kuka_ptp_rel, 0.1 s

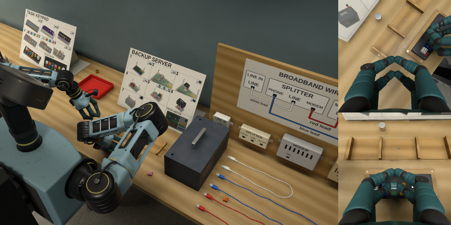R joints 98 -1 -117 110 -126 78 33, 411 56 850, 59 0 -81, -1 -100 0, 0, tips 19 -7 130, 19 7 130, -19 12 131, -19 -16 131. L joints 111 68 -122 121 -88 52 -94, 453 202 901, 23 -32 -92, -81 -58 0, 0, tips 19 7 130, 19 -7 130, -19 -6 131, -19 7 130. Torso joints 661. Base. Camera -215 -634 1872, 61 39 -69, 54 -84 0

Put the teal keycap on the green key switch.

R: PTP_REL {A1 -0.07, A2 -0.10, A3 -0.03, A4 -0.12, A5 -0.03, A6 -0.01, A7 0.01}
R: GRIP(15.4)
R: SET_thumb({thumb_x 0.0, thumb_y -3.0, thumb_z 0.6})
R: SET_index({index_x 0.0, index_y 3.8, index_z 0.5})
R: SET_middle({middle_x 0.0, middle_y 2.2, middle_z 1.0})
R: SET_ring({ring_x 0.0, ring_y -2.2, ring_z 0.7})
